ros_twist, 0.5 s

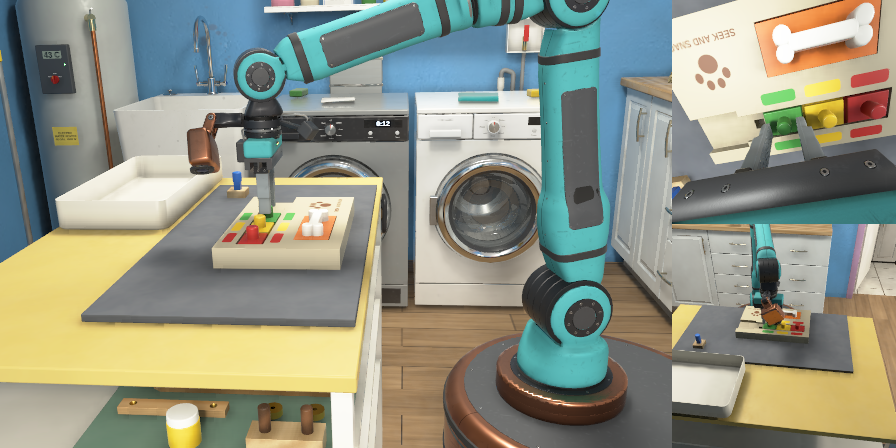R 634 130 71, 0 0 -100, 2 100 0, 34. Camera 434 1238 385, 7 -95 -30, -100 -6 -3

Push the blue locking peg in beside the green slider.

twist: {linear: {x: 0.066, y: -0.163, z: 0.053}, angular: {x: 0.00, y: 0.00, z: 0.00}}
gripper: {position: 0.034}
